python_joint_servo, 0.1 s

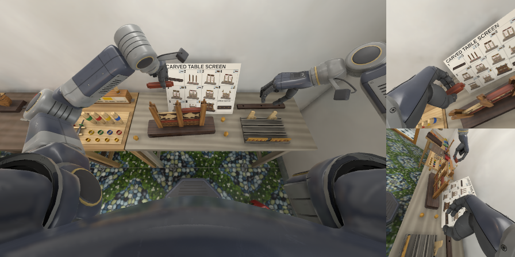R joints 80 83 -80 91 119 -77 -60, 436 -308 310, 4 9 -100, 37 93 10, 30, tips 15 24 124, 24 69 125, 6 70 125, -10 40 66, -21 39 60. L joints 34 77 -68 108 47 -99 62, 505 117 337, 1 0 -100, -100 -6 -1, 13, tips 15 -33 124, 24 -62 125, 6 -61 126, -10 -43 56, -22 -41 51. Torso joints 651. Base. Head 0 62. Camera 95 -1 713, 47 0 -88, 0 -100 0
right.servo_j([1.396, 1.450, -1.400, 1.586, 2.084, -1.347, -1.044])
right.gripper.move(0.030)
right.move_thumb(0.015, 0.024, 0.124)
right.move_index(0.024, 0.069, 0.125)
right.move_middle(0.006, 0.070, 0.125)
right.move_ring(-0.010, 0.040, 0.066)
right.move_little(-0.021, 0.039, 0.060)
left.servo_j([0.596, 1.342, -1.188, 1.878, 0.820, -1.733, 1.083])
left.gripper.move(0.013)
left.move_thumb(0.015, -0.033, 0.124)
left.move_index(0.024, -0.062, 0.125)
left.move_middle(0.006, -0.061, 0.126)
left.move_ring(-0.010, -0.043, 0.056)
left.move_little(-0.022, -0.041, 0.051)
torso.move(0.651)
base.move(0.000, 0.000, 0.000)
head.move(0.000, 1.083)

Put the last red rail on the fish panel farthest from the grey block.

right.servo_j([1.364, 1.448, -1.408, 1.550, 2.080, -1.345, -1.049])
right.move_index(0.024, 0.070, 0.125)
left.servo_j([0.588, 1.338, -1.195, 1.840, 0.816, -1.711, 1.065])
left.gripper.move(0.000)
left.move_thumb(0.015, -0.047, 0.120)
left.move_index(0.023, -0.056, 0.123)
left.move_middle(0.005, -0.053, 0.123)
left.move_ring(-0.011, -0.042, 0.056)
left.move_little(-0.021, -0.041, 0.051)
base.move(-0.033, 0.001, 0.000)
